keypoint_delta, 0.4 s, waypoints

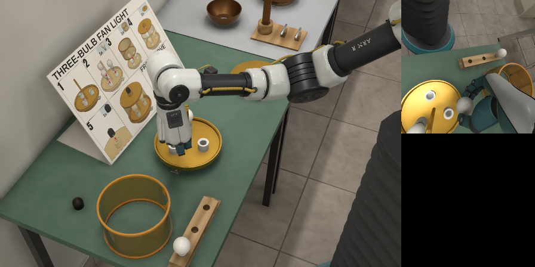R -64 964 850, -11 88 47, 25 48 -84, 33, tips 15 22 124, 24 69 125, 7 71 125, -10 42 56, -22 42 51. Base. Camera 1115, -1 75 66, 100 1 0

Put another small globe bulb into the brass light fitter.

R520510571415508421448493478t502520495i498491498m500490497r500499501l500500500 B500500500
